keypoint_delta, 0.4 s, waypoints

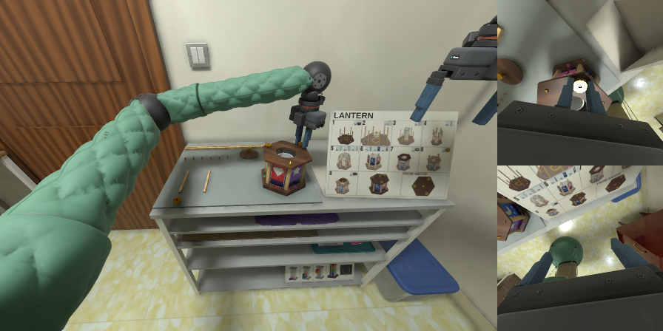R 429 125 348, 0 100 0, 99 0 -16, 110. L 192 287 540, 0 100 0, 54 0 -84, 24. Base. Camera 446, 0 59 81, 100 1 0

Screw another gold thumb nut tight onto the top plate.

R500500500500500500500500500 L499501500505499491494499508 B500500500
